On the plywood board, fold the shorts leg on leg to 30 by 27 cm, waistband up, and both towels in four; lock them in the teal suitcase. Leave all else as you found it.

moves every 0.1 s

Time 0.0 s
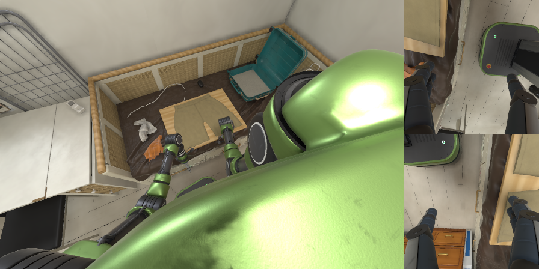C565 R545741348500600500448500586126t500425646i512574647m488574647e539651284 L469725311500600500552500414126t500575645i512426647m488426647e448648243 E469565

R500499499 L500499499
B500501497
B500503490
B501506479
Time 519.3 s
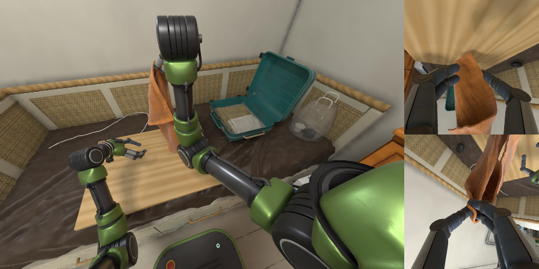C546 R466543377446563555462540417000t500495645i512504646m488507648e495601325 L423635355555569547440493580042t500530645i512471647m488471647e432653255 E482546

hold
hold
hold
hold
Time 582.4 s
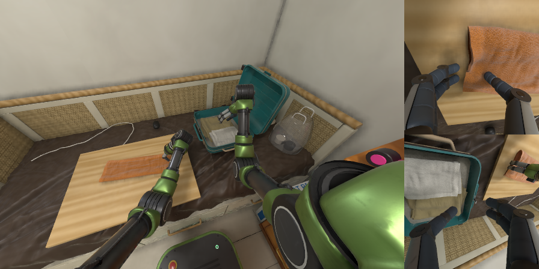C546 R535634409451586515423465447052t500465645i512534647m488534647e549635326 L454688375490599508402491483044t500531646i512470647m488470647e458636289 E482546

L499504499496499502500
hold
hold
hold
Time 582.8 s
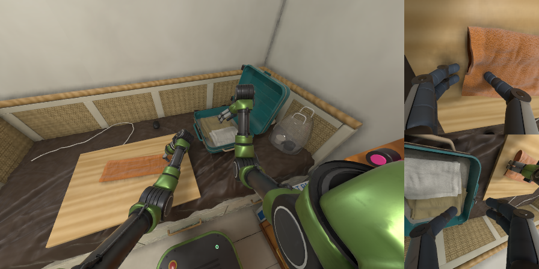C546 R535634409451586515423465447052t500465645i512534647m488534647e549635326 L454690375487599503402488482044t500531646i512470647m488470647e459634291 E482546

hold
hold
L500500499
L500501499
hold
L499501499
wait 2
L499501499
hold
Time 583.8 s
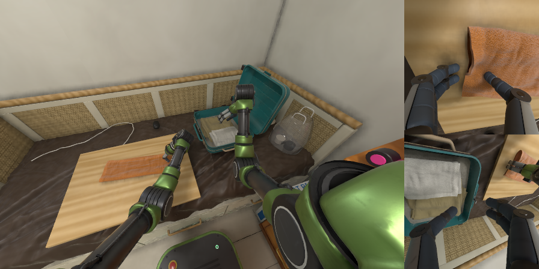C546 R535634409451586515423465447052t500465645i512534647m488534647e549635326 L454691375487599503402488482044t500531646i512470646m488470647e459634292 E482546

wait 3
L499502499500500502500t500495500i500504501m500506500
L498502499
L498502498500500503500t500495500
L497503498500500503500t500495500i500505500m500506500
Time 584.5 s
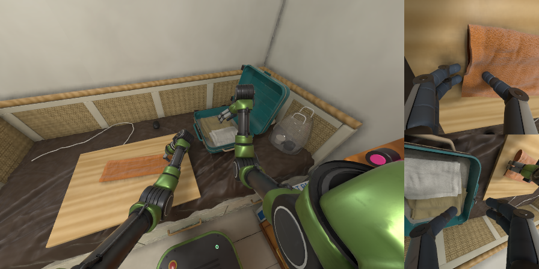C546 R535634409451586515423465447052t500465645i512534647m488534647e549635326 L454691375486599503402487483037t500528646i512472647m488475647e459633292 E482546

L497503498499500504500t500495500i500505500m500506500
L497503498499500504500t500495500i500505500m500506500
L497502498499499505500t500494500i500504501m500506500
L497502498500499505500t500494500i500504501m500506500
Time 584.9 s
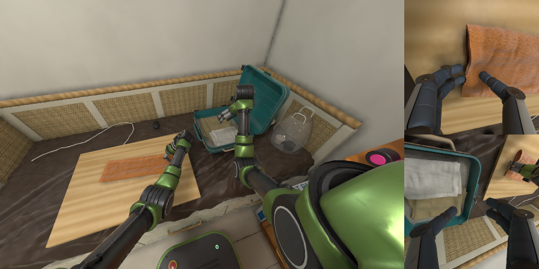C546 R535634409451586515423465447052t500465645i512534647m488534647e549635326 L453691375483598502403483482026t500522646i512477646m488481647e460633293 E482546

L498502498500500506500t500494500i500504501m500506500
L498502498499500506500t500494500i500504501m500506500
L498502498499500508500t500494500i500504501m500506500
L498502498498500509500t500494499i500504500m500506499
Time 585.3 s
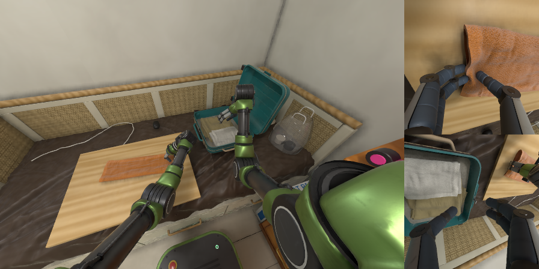C546 R535634409451586515423465447052t500465645i512534647m488534647e549635326 L452691375477597501404477482014t500516646i512482646m488488647e461631294 E482546

L498503498498500511500t500493499i500504500m500506499
L499503499498499512500t500494499i500504500m500506499
L499503499498499513500t500494500m500506500
L499502499498499513500t500499499i500503501
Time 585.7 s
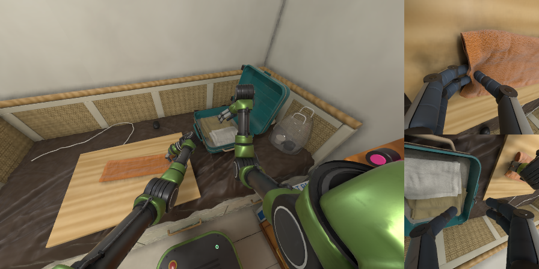C546 R535634409451586515423465447052t500465645i512534647m488534647e549635326 L452691375465594499408465482006t500512646i512488645m488491647e465626297 E482546

L499502498499500510500t500499499m500507499
Li500502501m500502499
Li500502501
Li500502501
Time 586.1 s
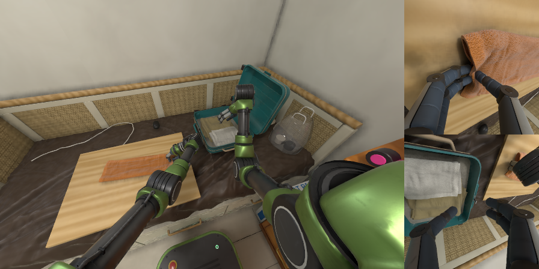C546 R535633408451586515423465447052t500465645i512534647m488534647e549634324 L452690373457590498411457482004t500513646i512492646m488494647e468619299 E482546

Li500503501
Li500503501
L499500498i500504500
Li500504500
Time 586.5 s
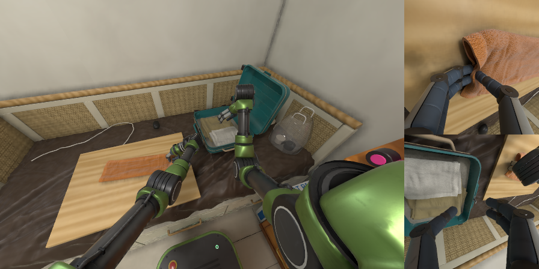C546 R535634409451586515423465447052t500465645i512534647m488534647e549635326 L452691375457590498411457482003t500514646i512495646m488494647e467620301 E482546

Li500505500
hold
Lt500491496i500505497m500506497
Lt500479490i500512493m500515493
Lt500470483i500520488m500522488
Lt500469482i500521488m500523487
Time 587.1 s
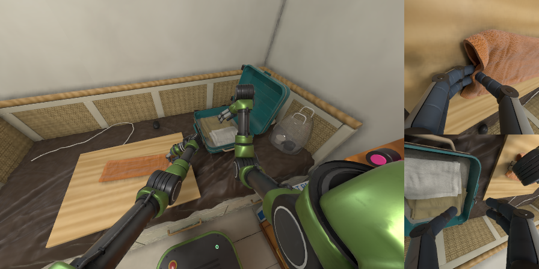C546 R535633407451586515423465447052t500465645i512534647m488534647e549634324 L452691373457590498411457482000t500513646i512497646m488495646e468619299 E482546

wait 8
L499499497
hold
hold
Lt500470483
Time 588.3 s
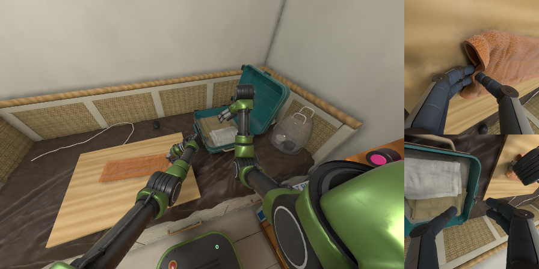C546 R535633407451586515423465447052t500465645i512534647m488534647e549634324 L452691372457590498411457482000t500513646i512497646m488495646e468620298 E482546

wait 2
L498495499501500498500
L495490498503500495500
L493484497505501493500
L491480495506501491500
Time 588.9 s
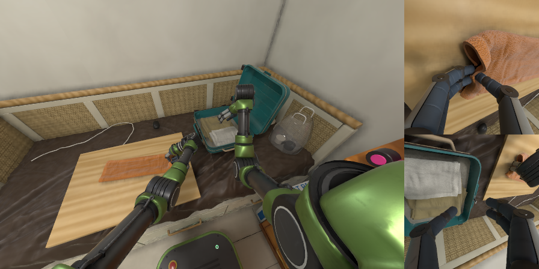C546 R535633407451586515423465447052t500465645i512534647m488534647e549634324 L452689372459591499410460482000t500513646i512497646m488494646e465626294 E482546

L490477495507501491500
L490476495508501490500
L490476496508501490500
L490477496508502490500
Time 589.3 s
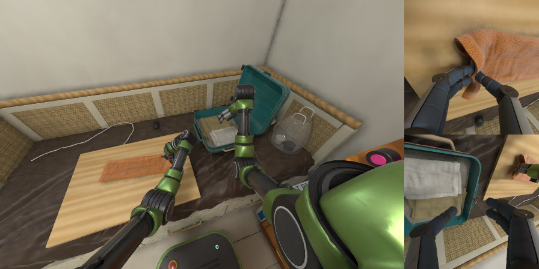C546 R535634409451586515423465447052t500465645i512534647m488534647e549635326 L448682373471595508406473480000t500512645i512497646m488494646e460637288 E482546

L491480497507501491500
L492483497505501493500
L494488498
hold
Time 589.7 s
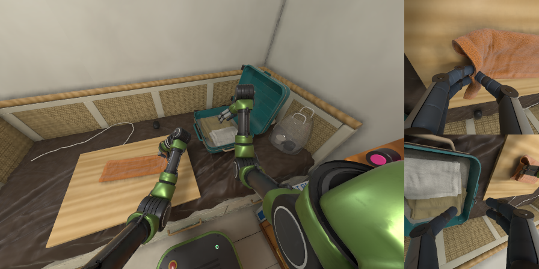C546 R535634409451586515423465447052t500465645i512534647m488534647e549635326 L446677373479597514404482480000t500512645i512497646m488494646e457640285 E482546

L499497499501500499500
L500499499
hold
hold
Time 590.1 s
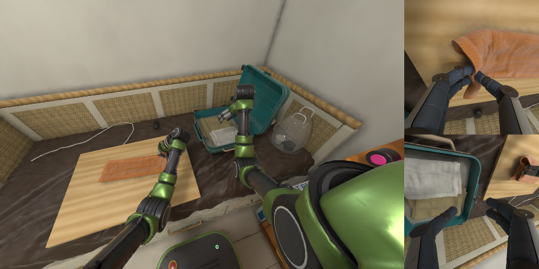C546 R535634409451586515423465447052t500465645i512534647m488534647e549635326 L446676373480597515404483480000t500512645i512497646m488494646e457641284 E482546

L496493498501501499500
L492486498502501498500
L487480497503501497500
L485477496504501496500
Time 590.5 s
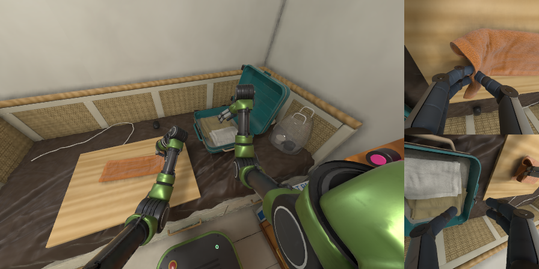C546 R535634409451586515423465447052t500465645i512534647m488534647e549635326 L444672372482597517403486480000t500512645i512497646m488494646e455641284 E482546

L483476496504501496500
L481476495504501496500
L479476495504502496500
L477476495505502495500
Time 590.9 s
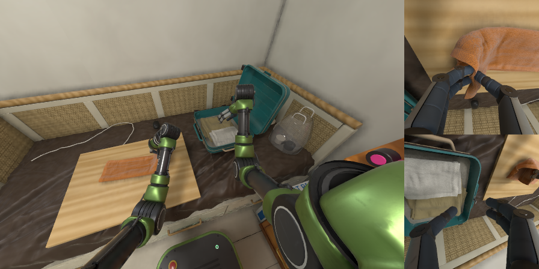C546 R535634409451586515423465447052t500465645i512534647m488534647e549635326 L438665371487597522402491481000t500512645i512497646m488494646e452643282 E482546

L475476495505502495500
L473477494505502494500
L471479493505502494500
L469480493505502494500
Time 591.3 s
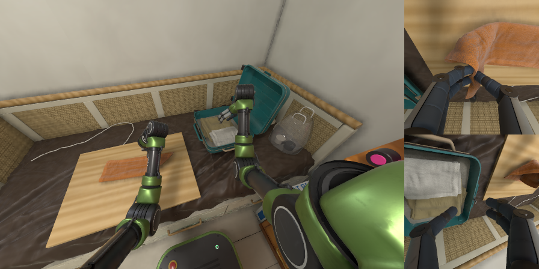C546 R535634409451586515423465447052t500465645i512534647m488534647e549635326 L429658370494596528401499483000t500512645i512497646m488494646e447644281 E482546

L466481493504502493500
L463482493504502492500
L460483493504503491500
L458485492504503491500
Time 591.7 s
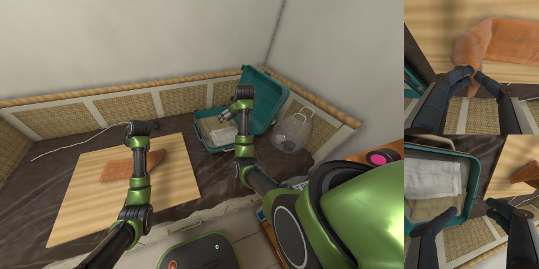C545 R533629409451586514423465447052t500465645i512534647m488534647e547630326 L416647367503595532401508486000t500512645i512497646m488494646e439640280 E482546

L456487492503503491500
L455489491503503491500
L455493491502503491500
L455498491502503491500t500472483
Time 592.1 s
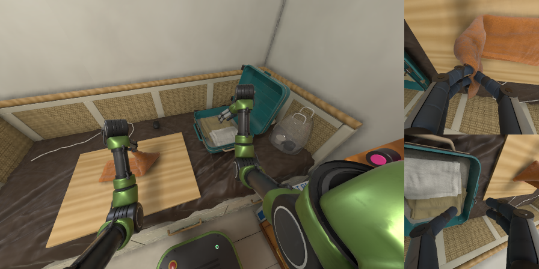C545 R533629409451586514423465447052t500465645i512534647m488534647e547630326 L402644365514593534402519489000t500511645i512497646m488494646e430639279 E482546

L455503491501503491500
L455508492500503490500
L456511492499503490500
L457514492498503490500
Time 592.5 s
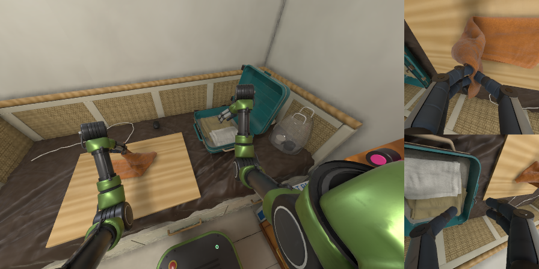C545 R533629409451586514423465447052t500465645i512534647m488534647e547630326 L388647363526591533405529493000t500511645i512497645m488494646e421638279 E482546

L459516492499502491500
L461518492499502491500
L465519493498502492500
L467519494497502493500
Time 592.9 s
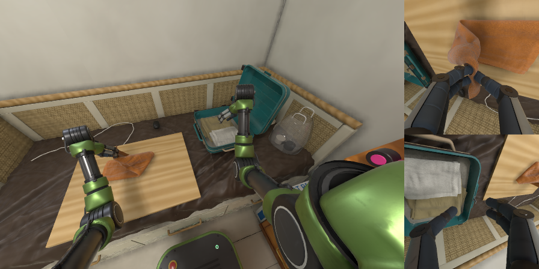C545 R533629409451586514423465447052t500465645i512534647m488534647e547630326 L376653361535588530408539494000t500511645i512497645m488494646e413635278 E482546

L471520494497501494500
L472522494497501495500
L475523495497500496500
L477524495497501497500
